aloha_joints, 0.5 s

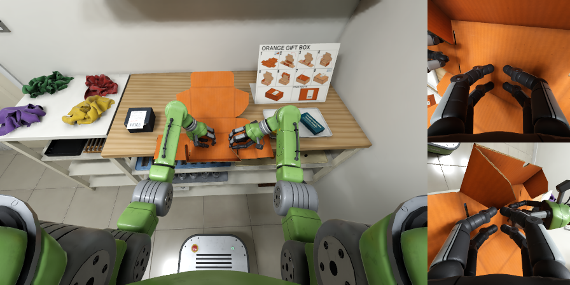R joints 9 -2 59 42 97 -131 -43, 530 -87 941, -2 75 -66, -1 66 75, 4, tips 19 -10 147, 18 10 147, -18 10 147, -18 -10 147. L joints -7 6 42 58 68 -120 -29, 561 23 903, 7 -46 -88, -11 88 -47, 14, tips 18 15 146, 18 -16 147, -18 -16 147, -18 15 146. Torso joints 743. Base. Head 0 56. Camera 101 -1 1578, 56 0 -83, 0 -100 0
[-0.123, 0.100, 0.732, 1.019, 1.189, -2.098, -0.505, 0.11, 0.018, 0.015, 0.146, 0.018, -0.016, 0.147, -0.018, -0.016, 0.147, -0.018, 0.015, 0.146, 0.166, -0.036, 1.028, 0.725, 1.686, -2.282, -0.750, 0.03, 0.019, -0.010, 0.147, 0.018, 0.010, 0.147, -0.018, 0.010, 0.147, -0.018, -0.010, 0.147, 0.743, 0.000, 0.000, 0.000, 0.001, 0.977]

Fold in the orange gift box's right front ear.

[-0.121, 0.104, 0.711, 1.014, 1.178, -2.079, -0.528, 0.24, 0.018, 0.030, 0.151, 0.018, -0.015, 0.147, -0.018, -0.016, 0.147, -0.018, 0.026, 0.150, 0.275, 0.014, 1.125, 0.653, 1.738, -2.322, -0.577, 0.03, 0.019, -0.010, 0.147, 0.018, 0.010, 0.147, -0.018, 0.010, 0.147, -0.018, -0.010, 0.147, 0.742, 0.000, 0.000, 0.000, 0.001, 0.977]
